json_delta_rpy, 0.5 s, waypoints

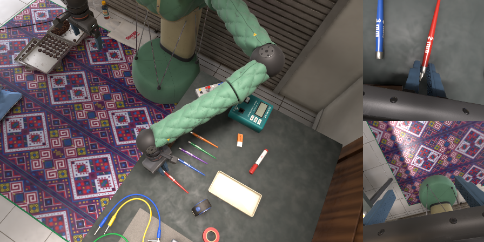R 638 57 262, 0 0 -100, 0 -100 0, 110. L 823 573 15, 3 37 -93, 100 -9 0, 14. Camera 1082 733 1102, -40 -19 -90, -57 81 8

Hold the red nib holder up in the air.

{"right": {"position": {"x": 6.1, "y": 14.2, "z": -2.1}, "rotation": {"roll": 1.9, "pitch": 1.0, "yaw": 0.5}, "grip": 0.90}, "left": {"position": {"x": -1.2, "y": 0.2, "z": 15.7}, "grip": 0.00}}
